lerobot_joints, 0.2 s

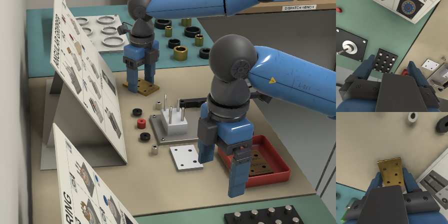R joints 20 29 51 0 -80 -148, 565 -392 14, 0 0 -100, 79 61 0, 58. L joints 0 18 95 0 -114 14, 534 217 162, 0 0 -100, 24 -97 0, 94. Torso joints 803. Base. Camera 819 961 770, -20 -83 -52, -98 22 4
{"right_j1.pos": 20.0, "right_j2.pos": 29.3, "right_j3.pos": 50.7, "right_j4.pos": 0.1, "right_j5.pos": -80.1, "right_j6.pos": -147.5, "right_grip.pos": 62, "left_j1.pos": 0.2, "left_j2.pos": 18.1, "left_j3.pos": 95.3, "left_j4.pos": 0.2, "left_j5.pos": -113.6, "left_j6.pos": 13.8, "left_grip.pos": 100, "t1.pos": 802.5, "forward.pos": 0.0, "left.pos": 0.0, "turn_left.pos": 0.0}

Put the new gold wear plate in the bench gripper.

{"right_j1.pos": 20.0, "right_j2.pos": 29.1, "right_j3.pos": 51.9, "right_j4.pos": 0.1, "right_j5.pos": -81.0, "right_j6.pos": -147.5, "right_grip.pos": 51, "left_j1.pos": 0.3, "left_j2.pos": 18.1, "left_j3.pos": 95.4, "left_j4.pos": 0.2, "left_j5.pos": -113.6, "left_j6.pos": 13.7, "left_grip.pos": 100, "t1.pos": 802.6, "forward.pos": -0.1, "left.pos": 0.1, "turn_left.pos": 0.0}
